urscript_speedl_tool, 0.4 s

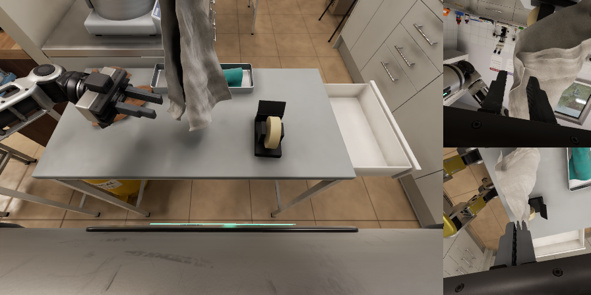R -41 90 273, 17 98 -7, 9 6 99, 2. L -140 292 251, 97 9 -21, 21 0 98, 28. Base. Head 0 62. Camera 1254, 0 88 47, 100 0 0

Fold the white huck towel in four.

speedl(in_tool([0.000, 0.000, 0.000, 0.00, 0.00, 0.00]), a=5) # right
rq_move(242) # right
speedl(in_tool([0.001, 0.000, 0.078, 0.00, 0.00, 0.00]), a=5) # left
rq_move(190) # left
set_base([0.000, 0.000, 0.000])
set_head([0.00, 0.00])
